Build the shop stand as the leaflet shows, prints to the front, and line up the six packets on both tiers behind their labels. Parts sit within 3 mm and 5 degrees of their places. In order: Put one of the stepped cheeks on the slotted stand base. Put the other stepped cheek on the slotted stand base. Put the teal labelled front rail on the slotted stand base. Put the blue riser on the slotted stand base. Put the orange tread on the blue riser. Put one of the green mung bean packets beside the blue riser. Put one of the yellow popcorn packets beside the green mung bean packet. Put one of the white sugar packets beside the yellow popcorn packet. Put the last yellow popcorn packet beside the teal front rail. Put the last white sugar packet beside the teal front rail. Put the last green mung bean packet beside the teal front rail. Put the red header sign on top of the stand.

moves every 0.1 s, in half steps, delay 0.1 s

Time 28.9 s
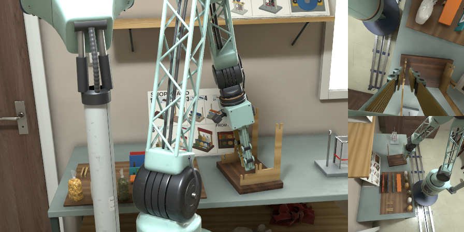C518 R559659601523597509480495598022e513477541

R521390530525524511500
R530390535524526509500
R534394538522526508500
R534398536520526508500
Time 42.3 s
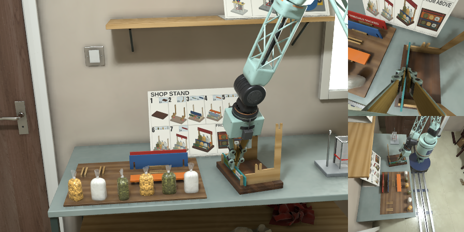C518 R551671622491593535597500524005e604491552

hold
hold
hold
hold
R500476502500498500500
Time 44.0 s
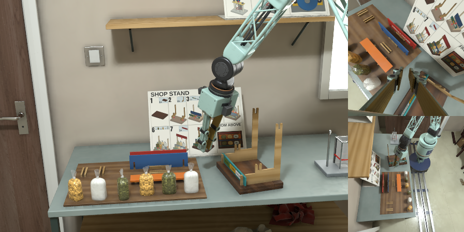C518 R523655633479594526572497570022e603492555

R430496527502460500500
R430496527502460500500
R428496527502460500500
R430498527502460500500
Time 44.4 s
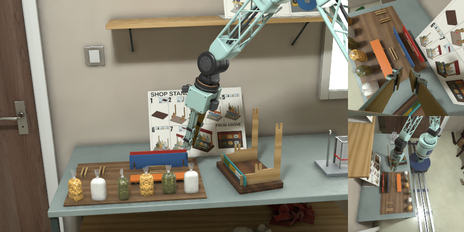C518 R509654639475595520549495587026e597498561

R430500529500460500500
R432504526498460500500
R432504526496460501500
R432512526494462501500
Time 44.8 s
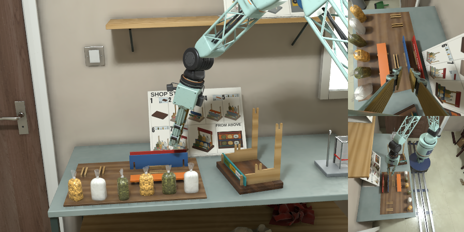C518 R495654645473595512523495597026e589506569

R438522525494464501500
R451532518495472503500
R470538512497482505500
R487532507499492504500
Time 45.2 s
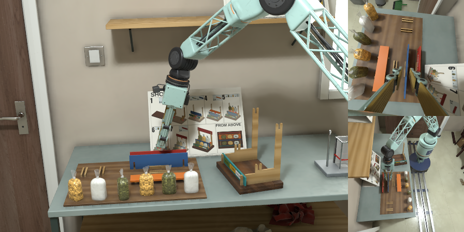C518 R482658650473596500497499600026e580518579

hold
hold
hold
hold
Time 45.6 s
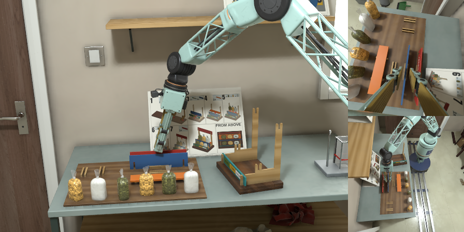C518 R480662650471596498494500600026e578521582

R502520502
R504538501
R502550502
R500544500
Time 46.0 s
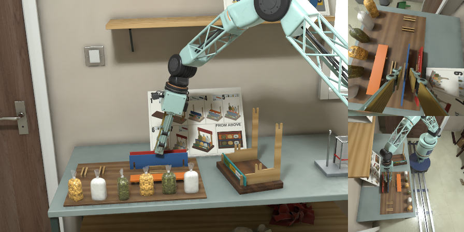C518 R481665651471596499494500600026e578522583

R500532500500500500500
R502524500
R500510500
hold
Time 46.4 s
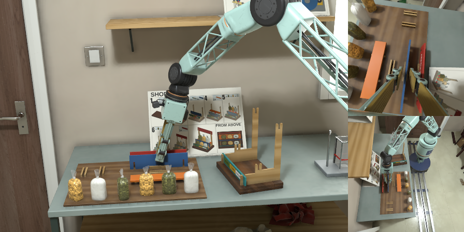C518 R481673651471596498494500600026e576525585

hold
R500498500500500500474
hold
hold
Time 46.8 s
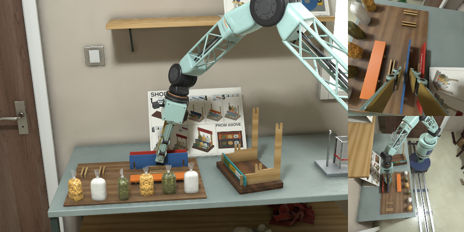C518 R481673651471596498494500600026e576525585

hold
hold
hold
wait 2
R504476499
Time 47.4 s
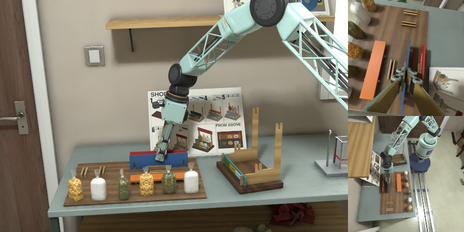C518 R481673651471596498494500600005e576525585

R510450498500504500500
R535432491502516500500
R558440484504528499500
R575450478506536499500
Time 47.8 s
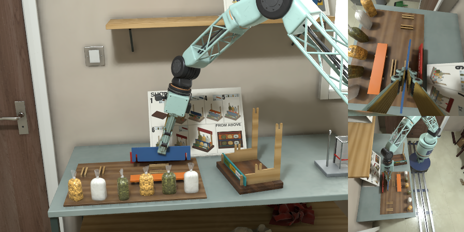C518 R485664650470596501501499600005e580520581

R579460477504538499500
R581472475502538498500
R581474475501538496500
R581476475499538496500
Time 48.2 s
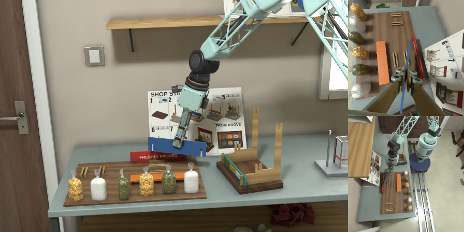C518 R501656645470595513528496596005e592505570

R581478477497538496500
R583478477498538498500
R583478477498538498500
R583478477498538498500
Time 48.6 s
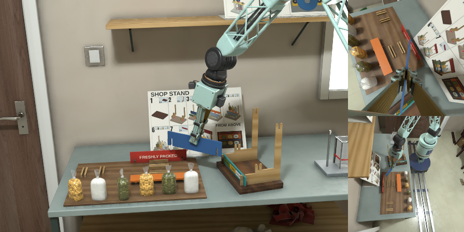C518 R518651640473594520553497585005e602495561

R583480477496538499500
R583480477496540499500
R583480477495540497500
R583482477495538497500
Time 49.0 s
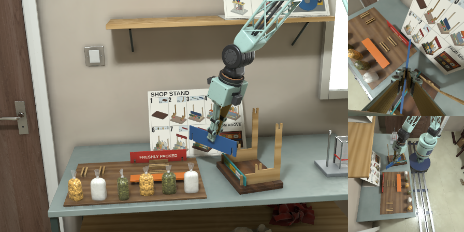C518 R535647635478594525574500567005e613487552

R583484479495538497500
R581486479495538497500
R581490477495540495500
R579500477497538495500
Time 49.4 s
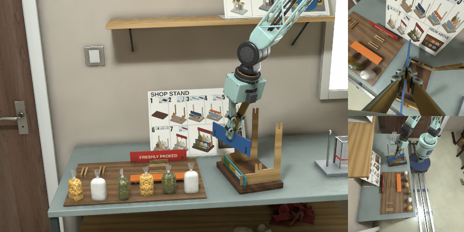C518 R552643630484595527589502545005e622482545

R572510481497534495500
R551524487499524496500
R527532494499514496500
R510524498499506496500
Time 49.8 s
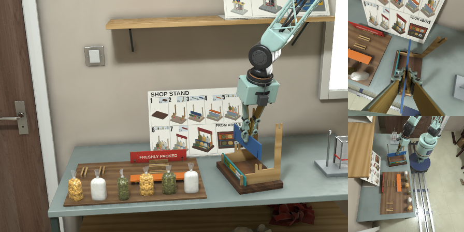C518 R565646626491595529597502526005e627480541

hold
hold
hold
R498512500
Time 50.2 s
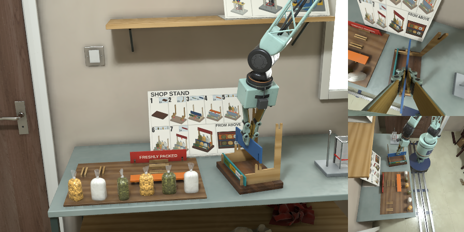C518 R565648626493596528597500524005e625481542

R498522500
R498532500
R500532498
R498534500
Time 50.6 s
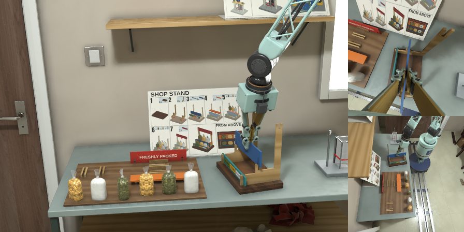C518 R565653626493596528597500524005e623482545

R500534500
R500536500
R500534500
R500532500
